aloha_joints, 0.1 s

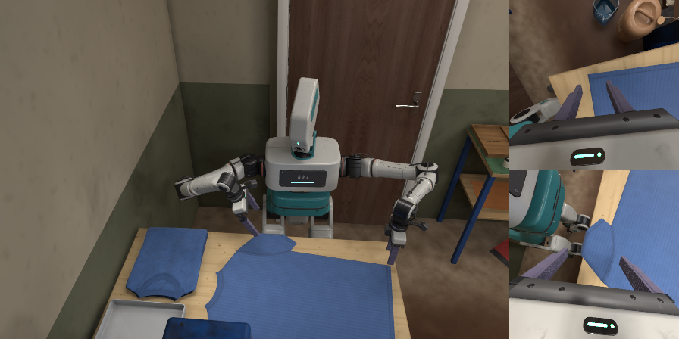R joints 83 61 -48 117 -57 105 -25, 329 -198 148, -11 40 -91, 99 4 -10, 128. L joints 121 61 -107 98 106 -98 -62, 447 342 90, 0 0 -100, 99 -15 0, 59. Torso joints 197. Base. Camera 1509 -110 1387, -77 -6 -63, -5 100 -3
[2.113, 1.061, -1.876, 1.717, 1.851, -1.705, -1.082, 0.46, 1.454, 1.069, -0.843, 2.045, -0.993, 1.825, -0.431, 1.00, 0.197, 0.000, 0.000, 0.000]

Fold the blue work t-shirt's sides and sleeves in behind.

[2.113, 1.061, -1.875, 1.716, 1.852, -1.706, -1.083, 0.46, 1.592, 0.955, -0.983, 2.078, -1.016, 1.814, -0.253, 1.00, 0.196, 0.000, 0.000, 0.000]
